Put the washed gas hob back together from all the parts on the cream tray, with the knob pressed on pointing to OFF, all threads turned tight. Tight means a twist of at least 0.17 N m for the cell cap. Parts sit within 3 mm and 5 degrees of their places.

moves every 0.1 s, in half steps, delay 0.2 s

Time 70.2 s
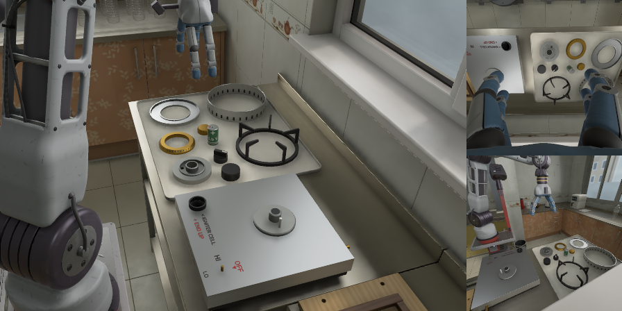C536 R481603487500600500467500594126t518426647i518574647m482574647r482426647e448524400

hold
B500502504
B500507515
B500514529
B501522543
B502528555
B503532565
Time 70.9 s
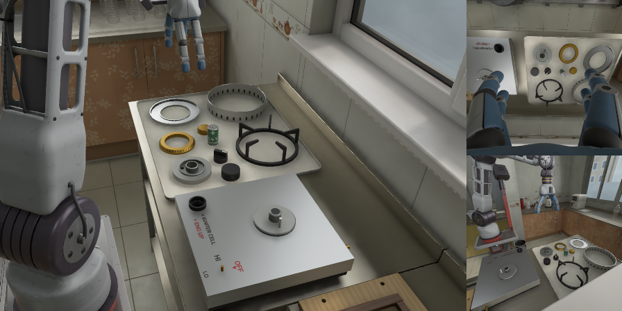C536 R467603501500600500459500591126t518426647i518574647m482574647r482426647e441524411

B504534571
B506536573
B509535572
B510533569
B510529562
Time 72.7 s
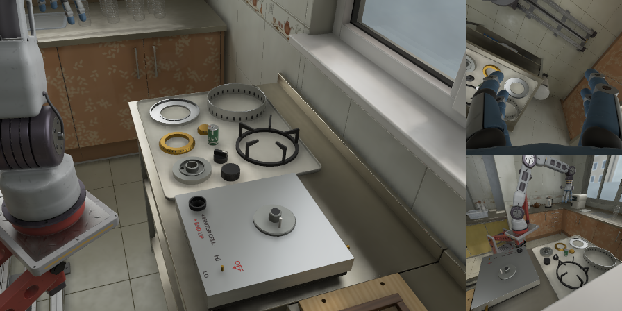C536 R380603561500600500424500565126t518426646i518574646m482574646r482426646e395524469

Rt500480484i500522485m500522485r500478485
hold
hold
Rr500498498
hold
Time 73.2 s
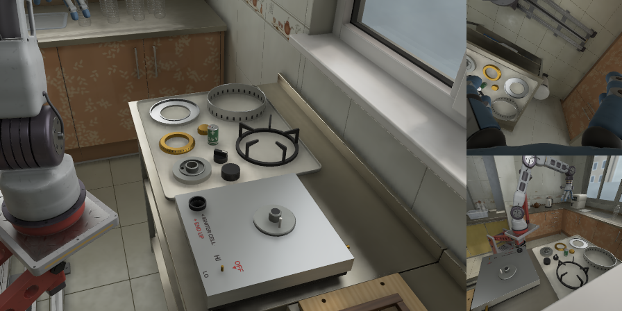C536 R380603561500600500424500565126t518400628i518601630m482601630r482399630e395524469

R508506501
R528522504500498500500
R550540507500496500500
R571556511500494500500
R587568514500492500500
R592572515500490500500
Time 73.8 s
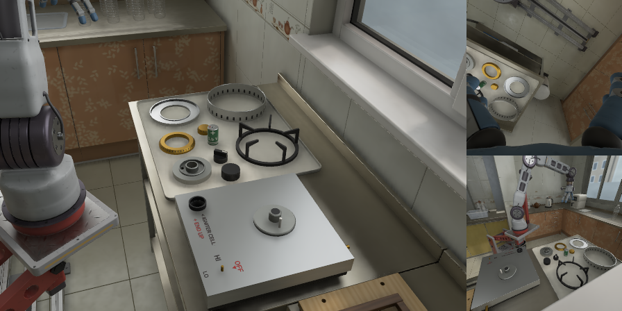C536 R388609562500600500423500563126t518400627i518602629m482602629r482398629e398525471

R591572513500488500500
R590574512500488500500
R591574513502488499500
R591574513500486497500
R589576515500486497500
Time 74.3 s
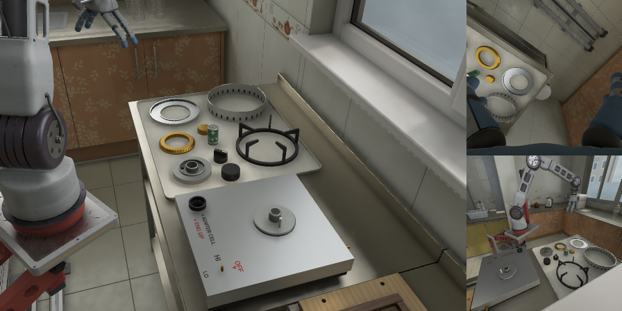C536 R412629567499600500417499555126t518400627i518602629m482602629r482398629e406530481

R587576514500488500500
R587576512500488500500
R588578513502488499500
R584580514502490499500
R578580513502492499500
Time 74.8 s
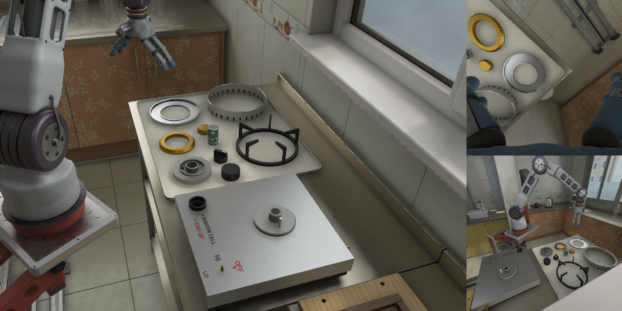C536 R436649571500600500410500544126t518400627i518602629m482602629r482398629e418539494

R566576510500494500500
R545560506500496500500
R525540503
hold
R501504502
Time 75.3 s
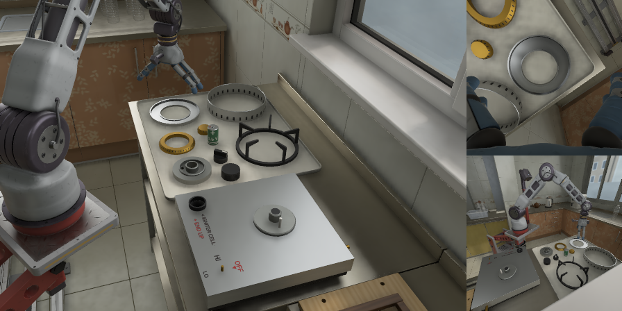C536 R453668574499600500408499538126t518400627i518602629m482602629r482398629e428550503

hold
hold
hold
R502518499
R503538498
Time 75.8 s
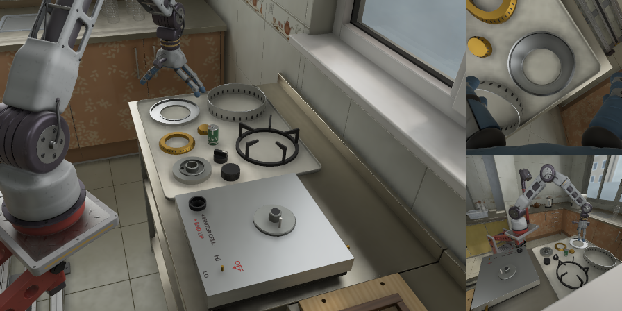C536 R454669574500600500408500539126t518400627i518602629m482602629r482398629e428550503

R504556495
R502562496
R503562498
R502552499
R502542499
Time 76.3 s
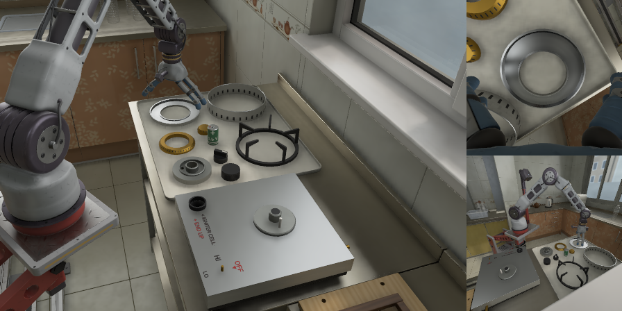C536 R455683573499600500408500538126t518400627i518602629m482602629r482398629e431557509

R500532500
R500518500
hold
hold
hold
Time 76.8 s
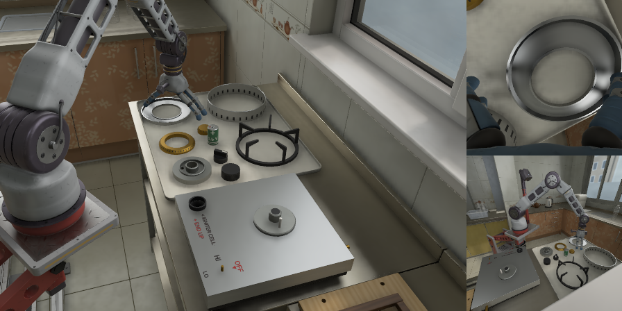C536 R455690573499600500408499539126t518400627i518602629m482602629r482398629e432560511

hold
R500476500
R500450500
R500430500
R500424500
R500428500
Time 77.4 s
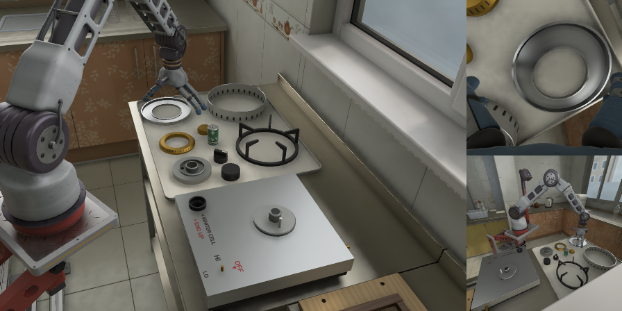C536 R455682573500600500408500539126t518400627i518602629m482602629r482398629e431555508

R500444500
R500468500
hold
hold
hold
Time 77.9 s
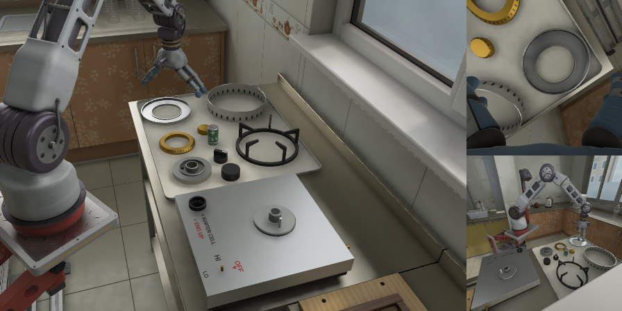C536 R455669573500600500408500539126t518400627i518602629m482602629r482398629e429549503

hold
R482526503502496499500
R465550507502492499500
R462558506499492498500
R474552505500494500500
R485548504
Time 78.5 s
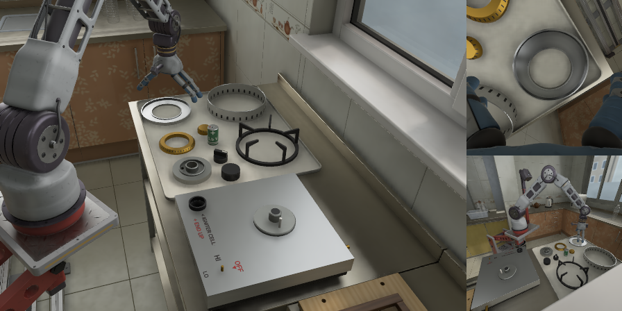C536 R449677574500600500406500535126t518400627i518602629m482602629r482398629e427553506

R496544501
R500542500
R502538499
R500524500
R500508500
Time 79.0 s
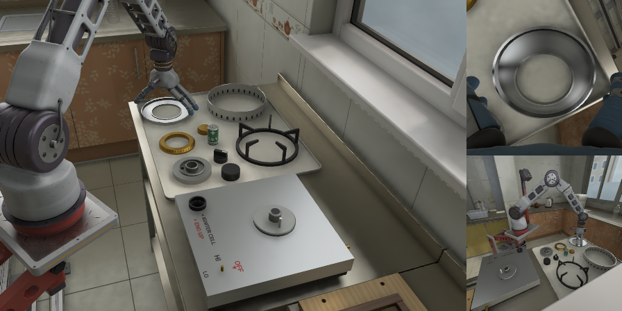C536 R447689575500600500406500533126t518400627i518602629m482602629r482398629e428559512

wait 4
Rt500502502i500498501m500498501r500502501
Rt500506505i500494504m500494504r500506504
hold
Rt500505504i500494503m500494503r500506503
Rt500504504i500494503m500494503r500506503
